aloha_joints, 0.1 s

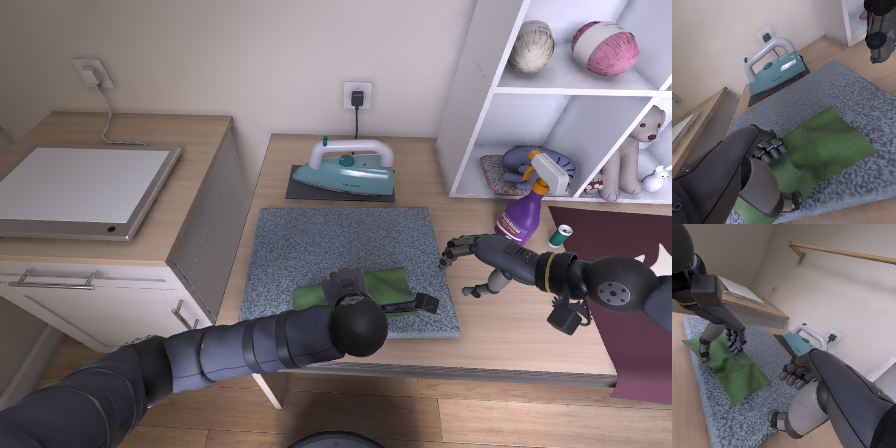R joints 19 82 -47 125 87 -16 -9, 423 -220 864, 13 37 -92, 74 58 34, 43, tips 14 18 124, 21 76 125, 4 76 125, -13 77 122, -27 79 110. L joints 34 11 -76 114 -5 -105 86, 407 -39 788, 7 -7 -99, -98 -19 -6, 57, tips 15 -11 124, 21 -83 125, 4 -84 125, -13 -83 122, -27 -86 109. Torso joints 661. Base. Head 0 50. Camera 127 0 1368, 64 0 -77, 0 -100 0
[0.590, 0.190, -1.321, 1.986, -0.083, -1.828, 1.507, 0.60, 0.015, -0.011, 0.124, 0.021, -0.083, 0.125, 0.004, -0.084, 0.125, -0.013, -0.083, 0.122, -0.027, -0.086, 0.109, 0.330, 1.425, -0.820, 2.176, 1.517, -0.271, -0.165, 0.45, 0.014, 0.018, 0.124, 0.021, 0.076, 0.125, 0.004, 0.076, 0.125, -0.013, 0.077, 0.122, -0.027, 0.079, 0.110, 0.661, 0.000, 0.000, 0.000, 0.000, 0.874]

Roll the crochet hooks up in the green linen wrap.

[0.591, 0.189, -1.318, 1.985, -0.081, -1.831, 1.508, 0.62, 0.015, -0.010, 0.124, 0.021, -0.083, 0.125, 0.004, -0.086, 0.126, -0.013, -0.084, 0.122, -0.027, -0.086, 0.109, 0.331, 1.423, -0.820, 2.175, 1.518, -0.273, -0.166, 0.45, 0.015, 0.018, 0.124, 0.021, 0.075, 0.125, 0.004, 0.076, 0.125, -0.013, 0.077, 0.122, -0.027, 0.078, 0.110, 0.661, 0.000, 0.000, 0.000, 0.000, 0.872]
